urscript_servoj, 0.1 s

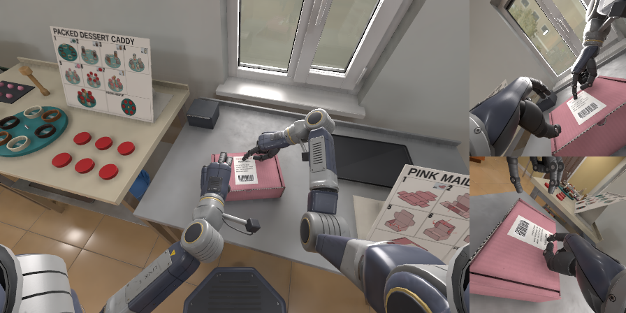R joints 1 34 6 67 44 -98 -81, 524 -100 836, 2 17 -98, 13 98 17, 0, tips 32 78 95, 31 113 120, 5 40 64, -10 38 59, -22 38 55. L joints -55 -15 4 118 -60 -52 61, 417 26 915, 63 -7 -77, -77 9 -64, 66, tips 15 -4 124, 23 -85 126, 6 -85 125, -10 -41 65, -22 -39 59. Torso joints 579. Base. Head 0 54. Camera 102 1 1431, 59 0 -81, 0 -100 0
servoj([0.0219, 0.6008, 0.1112, 1.1692, 0.7661, -1.7028, -1.4187]) # right
rq_move(255) # right
set_thumb([0.032, 0.078, 0.095]) # right
set_index([0.031, 0.113, 0.120]) # right
set_middle([0.005, 0.040, 0.064]) # right
set_ring([-0.010, 0.038, 0.059]) # right
set_little([-0.022, 0.038, 0.055]) # right
servoj([-0.9524, -0.2678, 0.0663, 2.0637, -1.0416, -0.9002, 1.0642]) # left
rq_move(79) # left
set_thumb([0.015, -0.004, 0.124]) # left
set_index([0.023, -0.085, 0.126]) # left
set_middle([0.006, -0.085, 0.125]) # left
set_ring([-0.010, -0.041, 0.065]) # left
set_little([-0.022, -0.039, 0.059]) # left
set_torso([0.579])
set_base([0.000, 0.000, 0.0000])
set_head([-0.0010, 0.9421])

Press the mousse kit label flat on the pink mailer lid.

servoj([0.0179, 0.5970, 0.1014, 1.1671, 0.7340, -1.6816, -1.4091]) # right
set_index([0.023, 0.098, 0.126]) # right
set_middle([0.005, 0.040, 0.065]) # right
set_little([-0.022, 0.037, 0.055]) # right
servoj([-0.9505, -0.3411, 0.2585, 2.1824, -0.7435, -0.8223, 0.8337]) # left
rq_move(87) # left
set_thumb([0.015, -0.008, 0.125]) # left
set_index([0.023, -0.086, 0.126]) # left
set_middle([0.006, -0.086, 0.125]) # left
set_ring([-0.010, -0.040, 0.066]) # left
set_little([-0.021, -0.039, 0.058]) # left
set_base([0.000, 0.000, 0.0003])
